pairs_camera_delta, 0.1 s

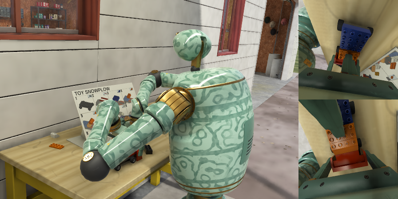R -81 230 1301, -18 98 11, -78 -21 58, 95. L -122 206 1234, 20 79 58, -79 -22 57, 0. Base. Camera 590, 8 -97 -25

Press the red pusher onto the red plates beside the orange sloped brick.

R: position x=-1 y=+1 z=+0 grip=+10 | L: position x=-1 y=+9 z=+3 rotation rx=-0.5 ry=-0.1 rz=+0.1 | base forward=+0 left=+0 turn_left=+0.0
